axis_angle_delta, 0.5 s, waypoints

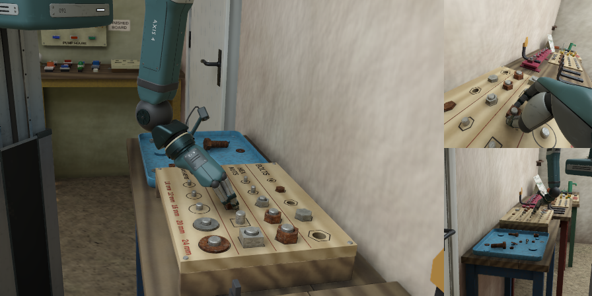R 552 -34 90, 39 40 -83, 71 -71 -1, 11, tips 16 28 125, 15 64 125, 7 44 67. Base. Camera 817 -826 486, -32 89 -32, 93 36 5

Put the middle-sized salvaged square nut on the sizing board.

position: -0.1 -0.1 -0.2; rotation: 0.57 -0.58 -0.57 9.3; gripper: 0.0; thumb: 0.0 0.5 -0.1; index: 0.0 -0.4 -0.1; middle: 0.0 0.0 0.0
base: 0.0 0.0 0.0
